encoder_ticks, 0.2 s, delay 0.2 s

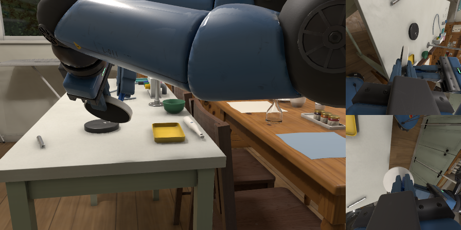R joints 1 45 51 32 -108 132, 631 -111 154, -23 50 -83, -74 46 49, 11. L joints -13 25 76 39 -69 22, 650 -51 143, 34 -68 -65, 6 -67 74, 15. Torso joints 765. Camera 287 417 266, 39 -88 -26, -91 -41 0
2057,2557,2626,2411,815,3554,11,1900,2333,2909,2491,1261,2294,15,765

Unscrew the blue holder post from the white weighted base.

2047,2444,2854,2374,862,3031,0,1902,2330,2916,2500,1261,2291,0,765
